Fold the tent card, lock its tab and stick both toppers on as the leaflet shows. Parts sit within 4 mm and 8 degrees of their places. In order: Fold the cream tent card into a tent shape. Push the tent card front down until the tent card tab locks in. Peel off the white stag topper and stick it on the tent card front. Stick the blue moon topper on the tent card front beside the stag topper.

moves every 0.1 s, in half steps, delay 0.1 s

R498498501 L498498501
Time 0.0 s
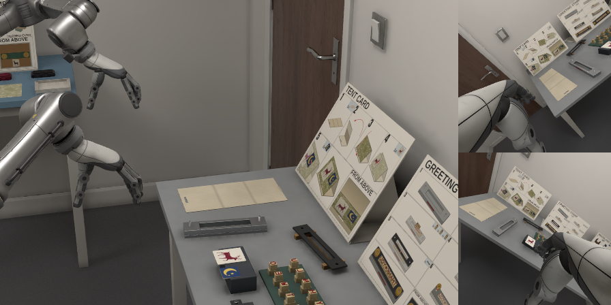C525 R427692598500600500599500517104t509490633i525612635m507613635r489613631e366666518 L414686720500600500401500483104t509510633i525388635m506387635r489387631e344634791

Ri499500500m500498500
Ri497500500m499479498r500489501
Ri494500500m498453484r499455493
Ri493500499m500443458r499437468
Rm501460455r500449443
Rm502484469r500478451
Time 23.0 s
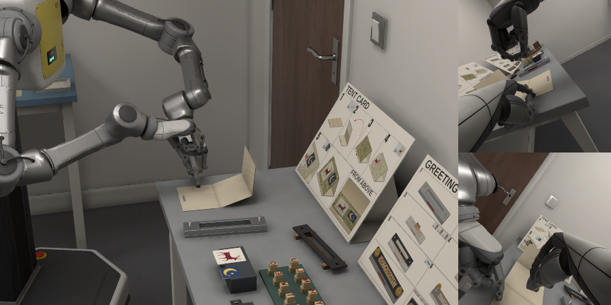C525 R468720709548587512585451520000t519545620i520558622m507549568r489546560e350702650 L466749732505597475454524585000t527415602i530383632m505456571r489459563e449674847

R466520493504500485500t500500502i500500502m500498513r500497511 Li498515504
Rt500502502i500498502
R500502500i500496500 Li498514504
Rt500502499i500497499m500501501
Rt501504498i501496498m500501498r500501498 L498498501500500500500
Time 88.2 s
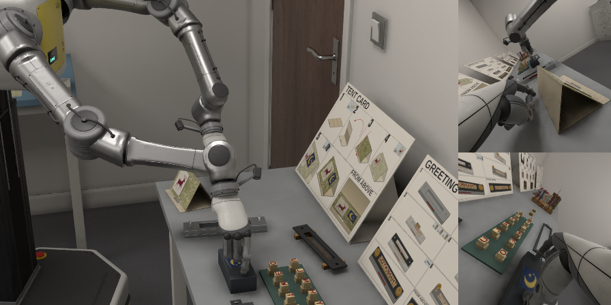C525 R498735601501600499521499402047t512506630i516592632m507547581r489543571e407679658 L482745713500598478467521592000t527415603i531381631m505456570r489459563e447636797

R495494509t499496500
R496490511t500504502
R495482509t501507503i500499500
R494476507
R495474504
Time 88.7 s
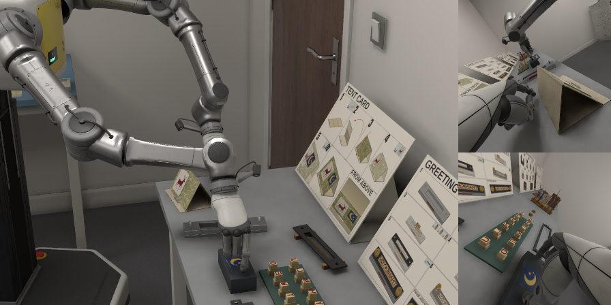C525 R497733602501600498521498402045t512508631i516592633m507547581r489543571e405680657 L482745713500598478467521592000t527415603i531381631m505456570r489459563e447636797

R497480503e508486499
hold
hold
hold
R496498506500496500500t501503496i500497496
R497500508498492501500t502507493i500493493
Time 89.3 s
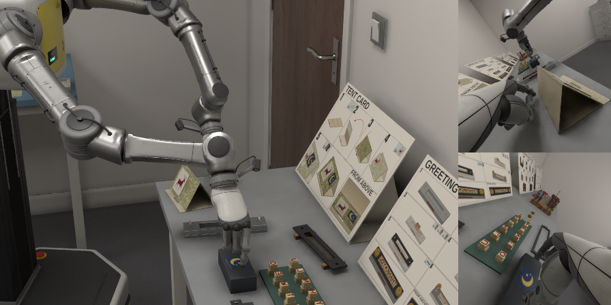C525 R497730603501600498521498402044t512510632i516592633m507547581r489543571e405678656 L482745713500598478467521592000t527415603i531381631m505456570r489459563e447636797

R495502509498490501500t502509492i500491492
R497502508499490498500t501505495i500496495
R497504508499490498500t501502497i501496498
R495504509500490500500i500497499
R497504508t500501500
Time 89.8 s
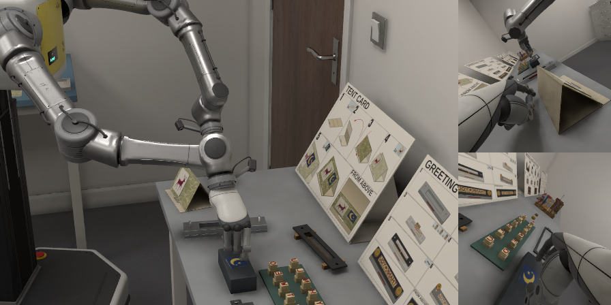C525 R497731604502600498529497404030t514518623i516582624m507547581r489543571e402679654 L482745713500598478467521592000t527415603i531381631m505456570r489459563e447636797

R498502505500498500500t500503500i500499500
R497504503t500500501
R496504502t500503500i501496499m500500498r500500499
R496506502t500500499i500499500m500500499r500500501
R499508503t500499500r500500501
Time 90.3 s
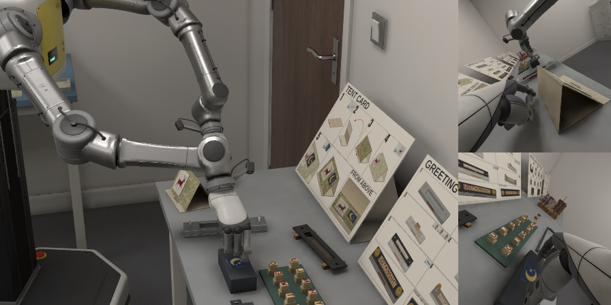C525 R497733605501600498532497405027t515520623i517579623m507547580r489543571e401680654 L482745713500598478467521592000t527415603i531381631m505456570r489459563e447636797

R497508503t500501500m500500501
R497508503t500502500i500501500
R497508503
R496508502
hold
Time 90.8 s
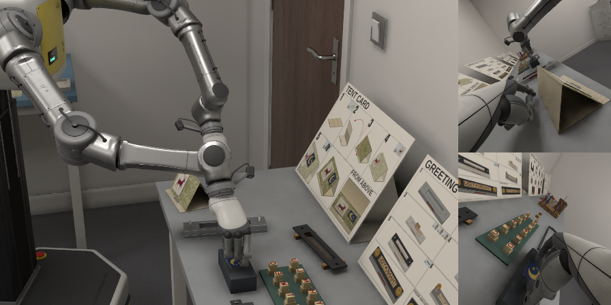C525 R497736605501600498532497405025t515522622i517579623m507547580r489543572e401681655 L482745713500598478467521592000t527415603i531381631m505456570r489459563e447636797

hold
R496500502499500498500
Rt500501500i500498500
R496500502501500497500t501505500i501495500
Rt501508500i501492500
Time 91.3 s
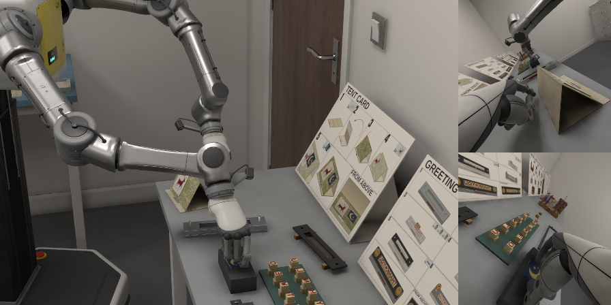C525 R497737605502600498532497405024t515522622i517578623m507547580r489543572e401682655 L482744713500598478467521592000t527415603i531381631m505456570r489459563e447636797

R498500501t502511501
Rt502511501i500501500
Rt500501500i500497499m500500499r500500499
Rt500503498i501494497m500500496r500500497
Rt500502498i501493498
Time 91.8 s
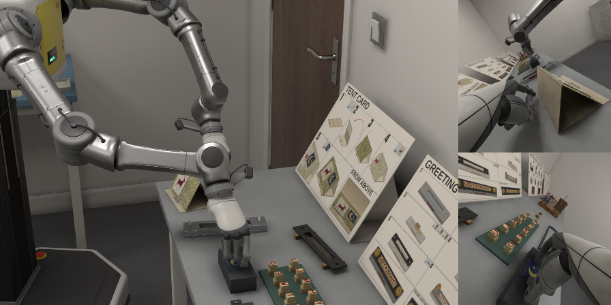C525 R497737605503600498532497405018t516528623i517576624m507547580r489543571e401682655 L482744713500598478467521592000t527415603i531381631m505456570r489459563e447636797

Rt500505499i501492499m500500497r500500497
Rt500506499i501493499m500500497r500500497
Rt500506499m500500497r500500497
hold
Rt500506499m500500497r500501497
hold
